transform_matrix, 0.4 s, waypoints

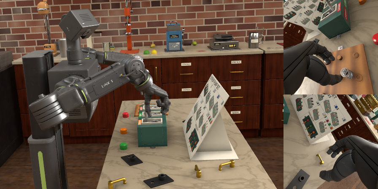R 392 -331 1053, 0 0 -100, 85 52 0, 41, tips 13 12 105, 20 66 106, 5 66 105, -8 34 55, -18 32 50. L 321 520 901, 0 0 -100, -50 87 0, 36, tips 12 -15 105, 20 -64 106, 5 -64 105, -8 -34 55, -18 -33 50. Base. Camera 393 -1601 1448, -4 97 -25, 100 3 -5
right matrix: -0.523 0.852 0.001 0.392 0.852 0.523 0.004 -0.331 0.003 0.003 -1.000 1.053; gripper: 0.041; thumb: 0.013 0.012 0.105; index: 0.020 0.066 0.106; middle: 0.005 0.066 0.105; ring: -0.008 0.034 0.055; little: -0.018 0.032 0.050
left matrix: -0.866 -0.501 0.000 0.321 -0.501 0.866 -0.004 0.520 0.002 -0.003 -1.000 0.901; gripper: 0.036; thumb: 0.012 -0.015 0.105; index: 0.020 -0.064 0.106; middle: 0.005 -0.064 0.105; ring: -0.008 -0.034 0.055; little: -0.018 -0.033 0.050
base: 0.000 0.000 0.000

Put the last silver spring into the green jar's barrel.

right matrix: -0.523 0.852 0.001 0.391 0.852 0.523 0.005 -0.331 0.004 0.003 -1.000 1.053; gripper: 0.042; thumb: 0.013 0.012 0.104; index: 0.020 0.067 0.106; little: -0.018 0.032 0.049
left matrix: -0.865 -0.501 0.006 0.322 -0.501 0.865 -0.005 0.518 -0.003 -0.007 -1.000 0.845
